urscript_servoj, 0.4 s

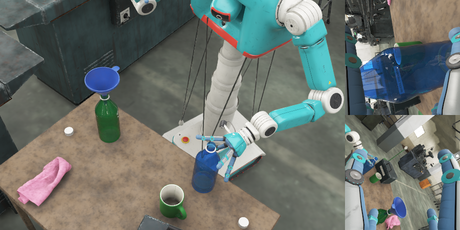R joints 38 19 9 133 82 -80 76, 383 -102 503, 28 96 -7, 95 -27 15, 126, tips 0 -73 123, 72 0 123, 0 72 123, -72 0 123. L joints -10 38 1 113 -148 30 -129, 475 414 143, 92 -12 -38, -36 -66 -65, 126, tips 0 84 116, 90 0 114, 0 -90 114, -90 0 114. Torso joints 479. Camera 1010 862 1167, -40 -50 -76, -82 58 5
servoj([0.6651, 0.3253, 0.1499, 2.3246, 1.4365, -1.3984, 1.3205]) # right
rq_move(0) # right
set_thumb([0.000, -0.073, 0.123]) # right
set_index([0.072, 0.000, 0.123]) # right
set_middle([0.000, 0.072, 0.123]) # right
set_ring([-0.072, 0.000, 0.123]) # right
servoj([-0.1816, 0.6552, 0.0110, 1.9672, -2.5781, 0.5284, -2.2590]) # left
rq_move(0) # left
set_thumb([0.000, 0.084, 0.116]) # left
set_index([0.090, 0.000, 0.114]) # left
set_middle([0.000, -0.090, 0.114]) # left
set_ring([-0.090, 0.000, 0.114]) # left
set_torso([0.479])

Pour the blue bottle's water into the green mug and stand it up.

servoj([-0.1160, 0.6253, -0.0432, 1.8466, -2.5923, 0.4691, -2.2857]) # left
set_thumb([0.000, 0.073, 0.121]) # left
set_index([0.095, 0.000, 0.110]) # left
set_middle([0.000, -0.095, 0.110]) # left
set_ring([-0.095, 0.000, 0.110]) # left
